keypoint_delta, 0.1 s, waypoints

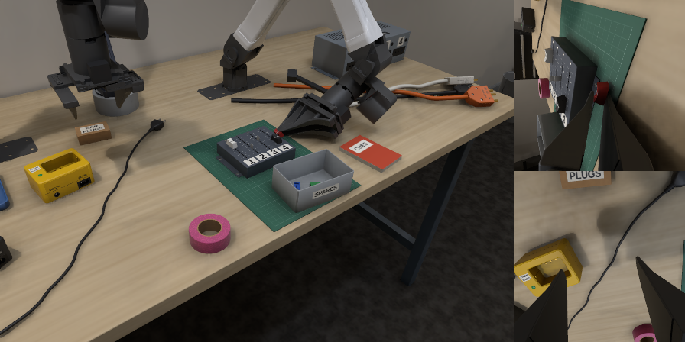R -277 350 647, 0 100 1, 82 -1 57, 75. L 73 448 753, -70 49 -53, 38 87 30, 13. Camera 464, 2 60 80, 100 -3 0

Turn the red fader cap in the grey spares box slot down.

R500500500501500500500500501 L504497503503500499505508502
